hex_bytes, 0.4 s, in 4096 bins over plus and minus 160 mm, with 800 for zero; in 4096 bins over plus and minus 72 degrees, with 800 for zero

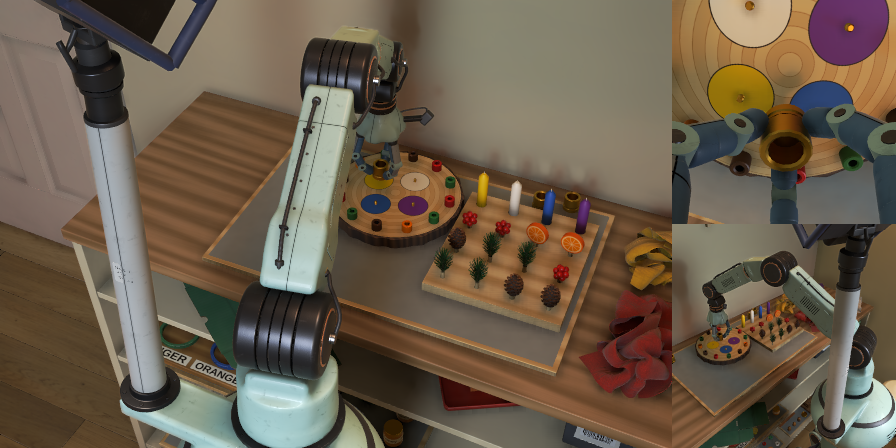R 43 1155 1413, 0 100 1, -43 0 -90, 25, tips 0 -20 146, 18 11 146, -18 11 146. Base. Camera 1258, -3 68 73, 100 4 0

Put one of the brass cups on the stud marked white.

A335628967F880784BED0800800800800800800800800800800800800
